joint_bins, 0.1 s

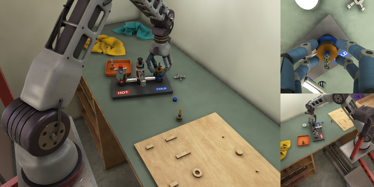R joints -29 41 90 0 50 85, 830 296 84, -1 0 -100, 55 -83 0, 32, tips 19 -24 146, 18 24 147, -18 24 147, -18 -25 146. Torso joints 393. Base. Camera 348 -484 690, 34 69 -64, 90 -44 -1

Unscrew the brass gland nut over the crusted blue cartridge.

128 128 128 128 128 128 49 128 130 128 128 126 128 128 126 128 128 130 128 128 128 128 128
